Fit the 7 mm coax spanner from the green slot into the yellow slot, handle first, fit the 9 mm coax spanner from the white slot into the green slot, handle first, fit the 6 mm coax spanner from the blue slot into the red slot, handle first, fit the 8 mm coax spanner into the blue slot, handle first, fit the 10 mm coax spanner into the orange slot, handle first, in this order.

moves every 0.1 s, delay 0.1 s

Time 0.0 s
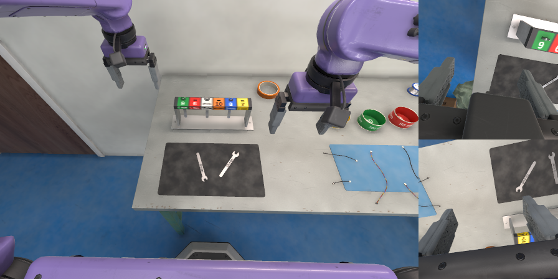C556 R546588316500600500400500501094e613529266 L449597361500600500600500499094e427516284

hold
B500500494
B500500480
B500500461
R502500499 L503499500 B500500445
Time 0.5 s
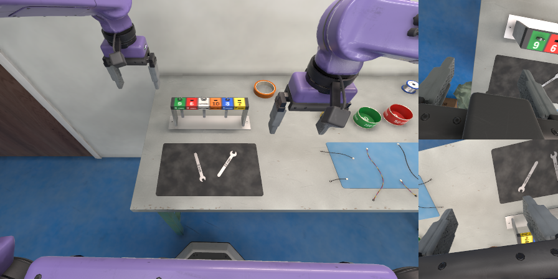C556 R546587316500600500400500501094e614529266 L449597361500600500600500499094e428516284

R503500499 B500500437
B500500439
B500500449
B500500466
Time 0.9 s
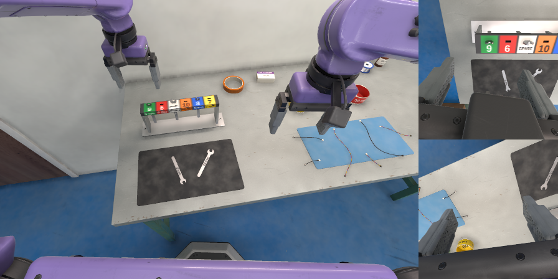C556 R546588316500600500400500501094e613530266 L449597361500600500600500499094e427516284

B500500485
R497500501 L497501500
R498500501
hold
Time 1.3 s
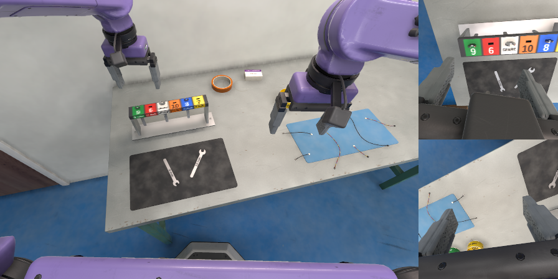C556 R546588316500600500400500501094e614529266 L449597361500600500600500499094e427516284

hold
hold
L500500500
L497503500501499501500
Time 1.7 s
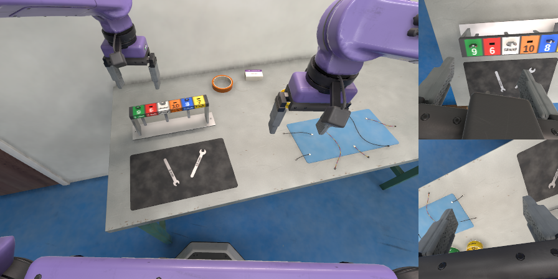C556 R546588316500600500400500501094e613529266 L449597361500600500600500499094e427516284

L491508500502496502500e491502500
L484515500505492504500e482504499
L479521501508488505500e471507499
L477525502511486505500e466509498
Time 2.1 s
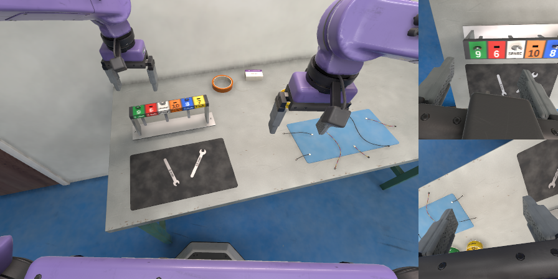C556 R546588316500600500400500501094e613529266 L445601361496600504600503506094e423517284

L481525504514487503500e463510497
L487522505515489500500e464511496
L494517505515491498500e467511495
L499511504512494497500e475509495
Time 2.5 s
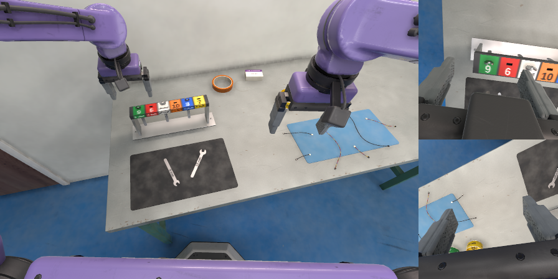C556 R546588316500600500400500501094e613529266 L440608362493598518598503520094e412520282

L501506502508496498500e484506496
hold
hold
L500500500501500500500
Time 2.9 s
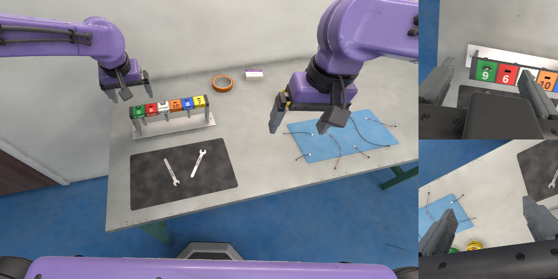C556 R546587316500600500400500501094e613529266 L440610363494597525597500524094e408522282

hold
hold
L499503500500500500460
L500506500500500500460
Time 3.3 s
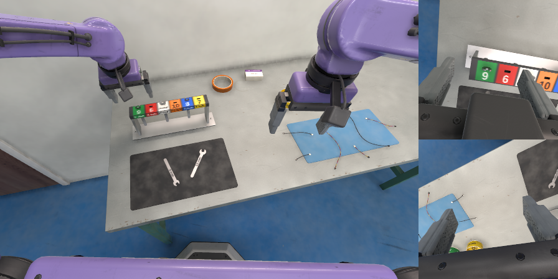C556 R546587316500600500400500501094e613529266 L440610363494597525597500524092e408521281

L500512500500500500460
L501517500500500500470
L500521500
L500522500
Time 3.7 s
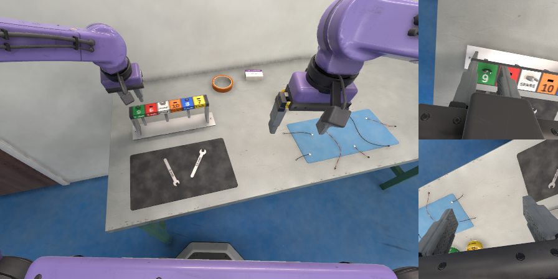C556 R546587316500600500400500501094e613529266 L440614363494597525597500524031e408523283

L500519500
L500513500
L500508500
hold
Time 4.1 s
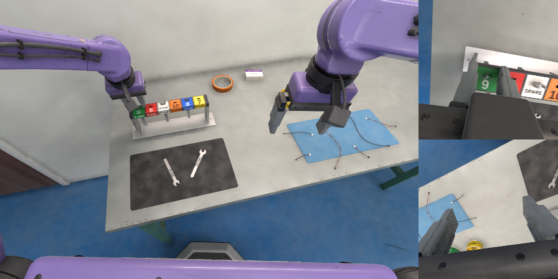C556 R546588316500600500400500501094e613529266 L440620363494597525597500524031e409524285

hold
L500500500500500500469
hold
hold
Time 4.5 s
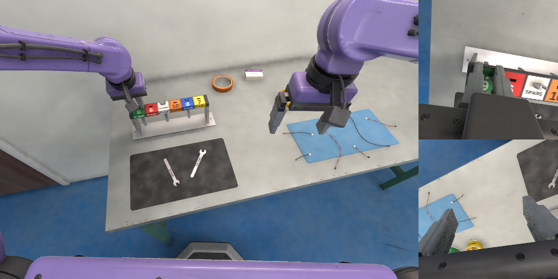C556 R546588316500600500400500501094e613529266 L440620363494597525597500524017e409524285

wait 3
R498501503498502502500 L500496500
R497502506494504505500 L500490500
R493504513488509511500 L500480500e495496493
R490505520483513516500 L500471500e494494489
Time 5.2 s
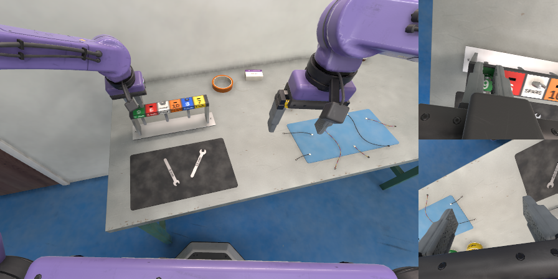C556 R545588318495600495400496505094e613530268 L440617363494597525597500524017e409523284

R486507528477518521500 L500460500e494491486
R484507533473521525500 L500451500e496488484
R482507536471523527500 L500445500e497487483
R482506538470523528500 L503444501e501488485
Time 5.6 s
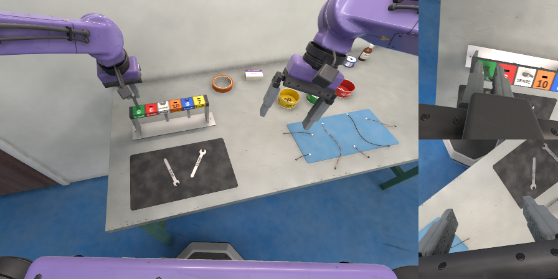C556 R540590327469591472407477529094e610535277 L440604363494597525597500524017e407520279

R482505540470524529500 L518451504e512489494
R482504542469524529500 L535462508e525491505
R483503543469524529500 L551478512e537494515
R484503544469524529500 L561489514e544498521
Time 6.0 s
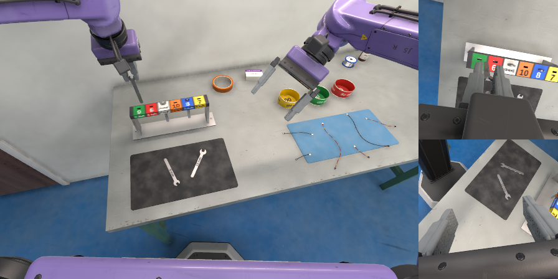C556 R534591340435563457428467561094e606545288 L448590365494597525597500524017e413517279

R484503545469524529500 L566497515e547503523
R484502546469524529500 L567499515e548506523
R485502547469525529500 L567500514e549510523
R486501547470524529500 L566502514e549513522
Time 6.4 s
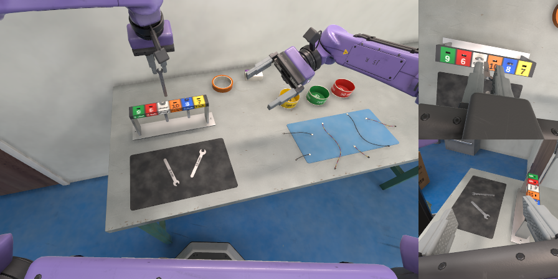C556 R529592354411525462456475586094e602558297 L468589370493597525597501524017e428518287

R489502545472523527500 L561507513e545516520
R491501541475520524500 L552512512
R493501532480516518500 L536517508
R495500522486511513500 L521518505
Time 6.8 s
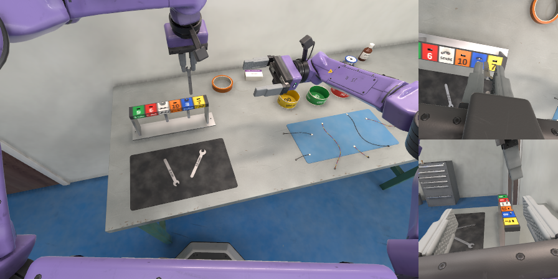C556 R526593367402492481482493598094e598570300 L486592374493597524597501524017e442524293

R496500512491507508500 L509515502
L503510501
L501505500
hold
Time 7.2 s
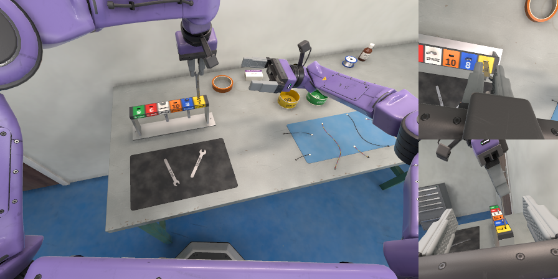C556 R525593370402484488488500599094e598573300 L489596375494597525597500524017e444525294

hold
hold
L499501500
L499503499
L499505499
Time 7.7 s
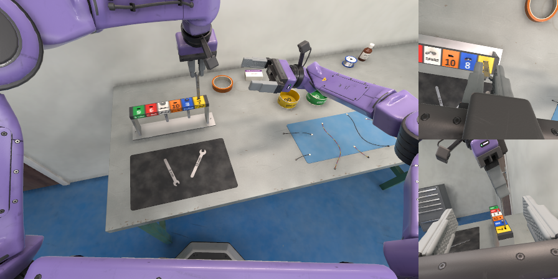C556 R525593370402484488488500599094e598573300 L488597375494597525597500524017e444525294

L500505499
L500504500
L500502500
hold
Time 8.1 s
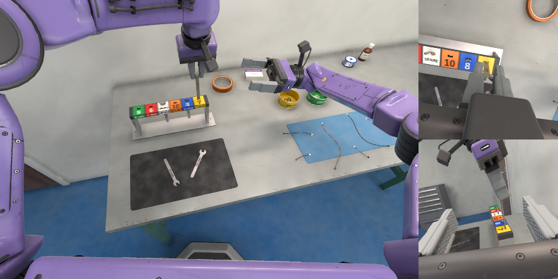C556 R525593370402484488488500599094e598573300 L488598375494597525597500524017e444526295

hold
L500506500
L500514500
L500529500
L500541500
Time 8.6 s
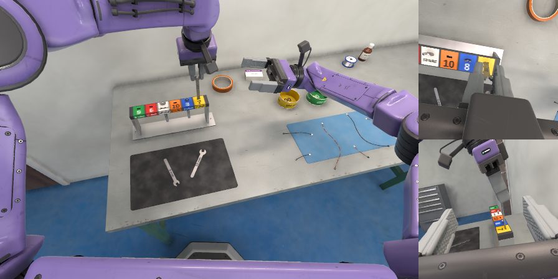C556 R525593370402484488488500599094e598573300 L488602375494597525597500524017e444527295

L500549500e504516511
L500548500e504517511
L500539499e503514509
L500526499e502510506
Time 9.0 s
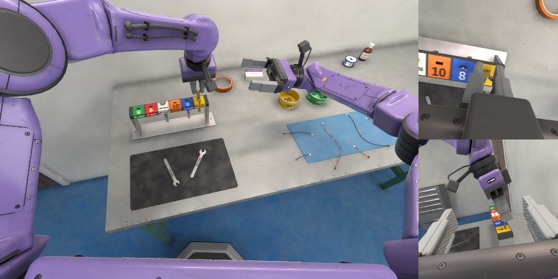C556 R525593370402484488488500599094e598573300 L488617375494597525597500524017e446531299

L500514499e501505503
Le501503502
hold
L499501500500500501500
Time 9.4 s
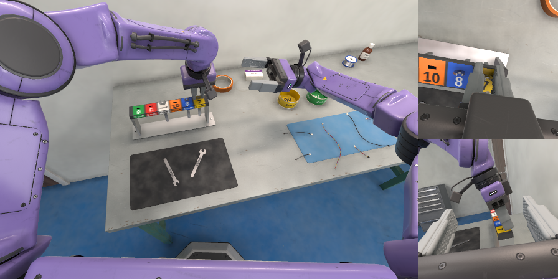C556 R525593370402484488488500599094e598573300 L488620375494597525597500524017e446532300

hold
hold
hold
L499501500500500500518
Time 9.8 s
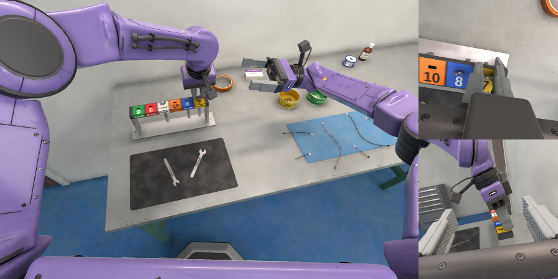C556 R525593370402484488488500599094e598573300 L488620375493596525597501524017e446532299

hold
hold
hold
L500495500
L500486500
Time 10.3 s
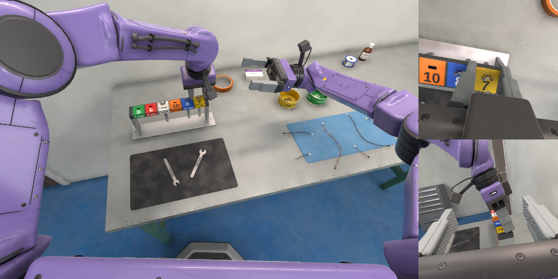C556 R525593370402484488488500599094e598573300 L488620375493597525597501524035e446532299

L492478498
L478475495
L461479491
L446487488e457480486
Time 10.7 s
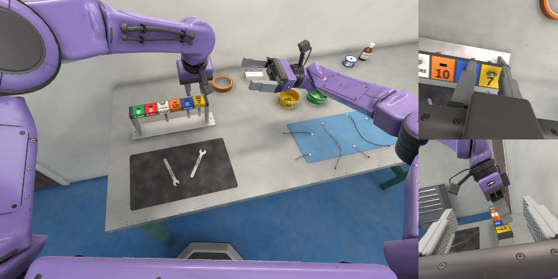C556 R525593370402484488488500599094e598573300 L483613373493596526597500524035e442527296

L440495487
L442500487499500499500
L451504488
L464507491
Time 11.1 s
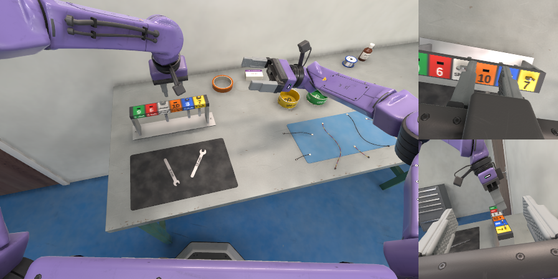C556 R525593370402484488488500599094e599573300 L465612369494597525597500523035e428523291

R501500500 L477508494
L488507497
hold
hold
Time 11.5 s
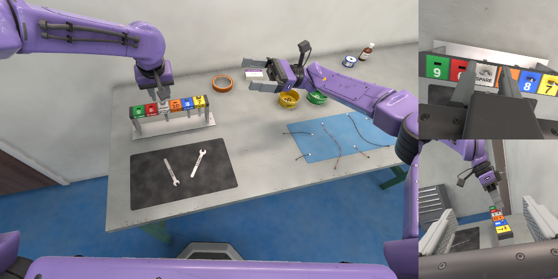C556 R525593370402484488488500599094e598573300 L459614368494597525597500524035e424522290

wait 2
L500502500
L500505500
L500510500
L500514499
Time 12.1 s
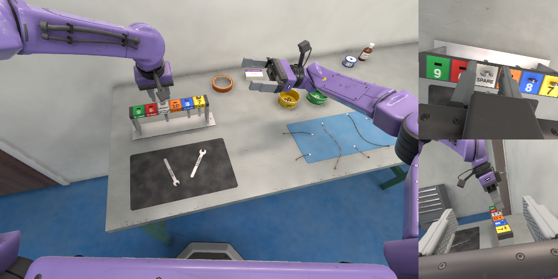C556 R525593370402484488488500599094e598573300 L459615368494597525597500524035e424523291

L500514499
L500511500
hold
L500503500
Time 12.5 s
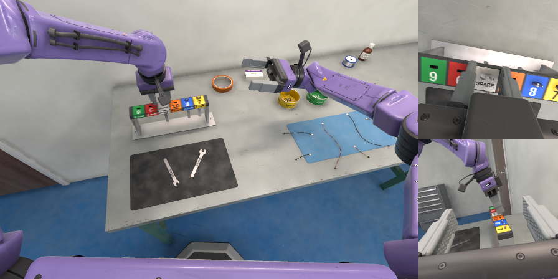C556 R525593370402484488488500599094e598573300 L459620368494597525597500524035e425524292

hold
L500500499500500500465
hold
hold
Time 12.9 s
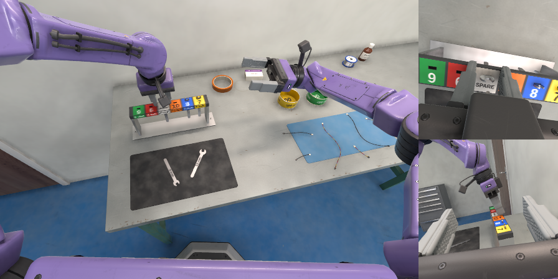C556 R525593370402484488488500599094e598573300 L459620368494597525597500524020e425524292

L500500500
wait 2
L500496500
L500491500
L500480500e494495494
L500471500e493492491
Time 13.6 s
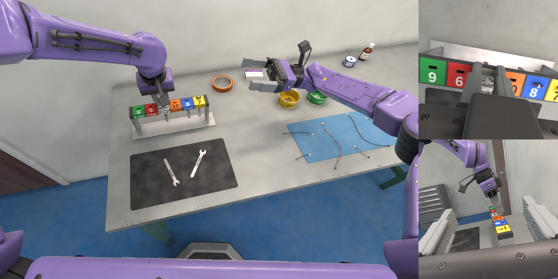C556 R525593370402484488488500599094e598573300 L459619368494597525597500524020e425523291

L500459500e492489487
L500450500e494487485
L500444500e495486483
L497443499e494486483
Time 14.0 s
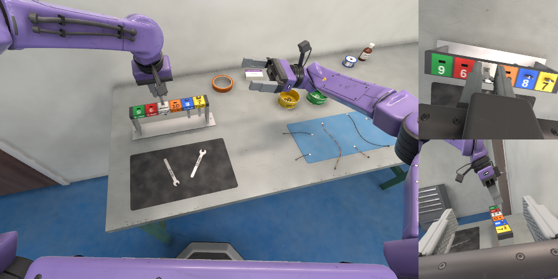C556 R525593370402484488488500599094e598573300 L459606368494597525597500524020e423519287

L481452495e484488480
L462465491e473491477
L449484488e464496477
L447500488e464501480
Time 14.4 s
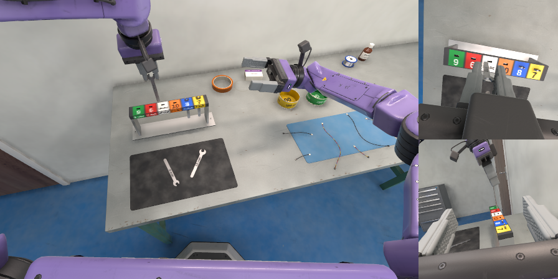C556 R525593370402484488488500599094e598573300 L453591366494597525597500523020e415516280

L459513491
L475518494
L489516497500500501500
L496511499
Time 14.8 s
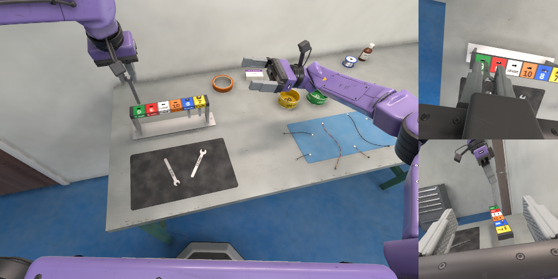C556 R525593370402484488488500599094e599573300 L441594363494597525597500524020e409517277

hold
hold
hold
hold
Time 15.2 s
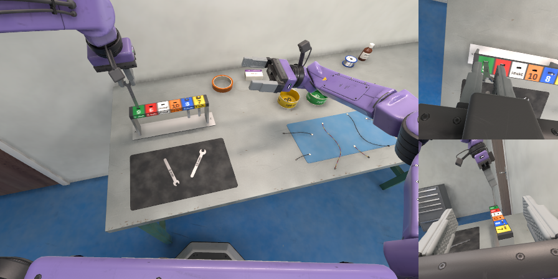C556 R525593370402484488488500599094e598573300 L440596363494597525597500524020e409517277

hold
L501502499
L500503499
L500505499
L500505500
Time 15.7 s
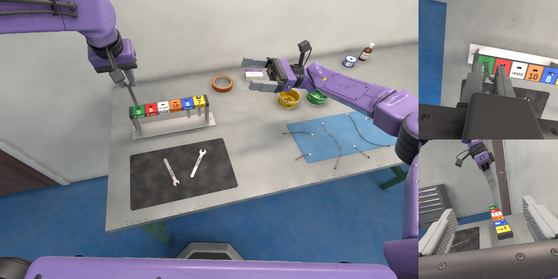C556 R525593370402484488488500599094e598573300 L440597363494597525597500524020e409517277

hold
hold
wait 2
L500506500
L500515500
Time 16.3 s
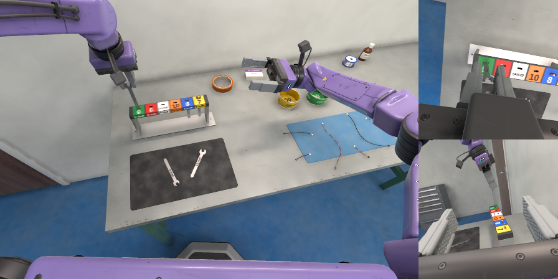C556 R525593370402484488488500599094e598573300 L440598363494597525597500524020e409518278

L500529500
L500542500e499511514
L500548500
L500549499
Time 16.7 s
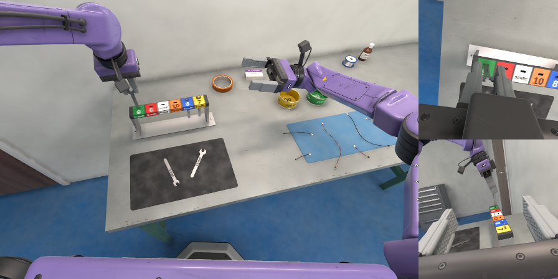C556 R525593370402484488488500599094e598573300 L440607363493597525597501524020e409521282

L500538499
L501526499
L501514500
hold
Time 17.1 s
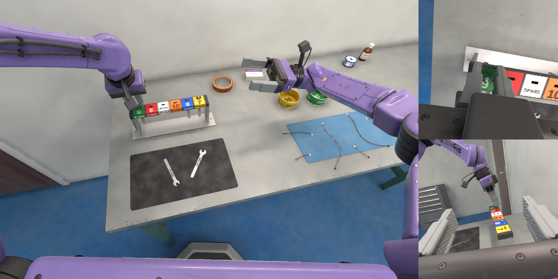C556 R525593370402484488488500599094e598573300 L440619363494597525597500524020e411523285

L500502500
hold
hold
L500501500500501500514
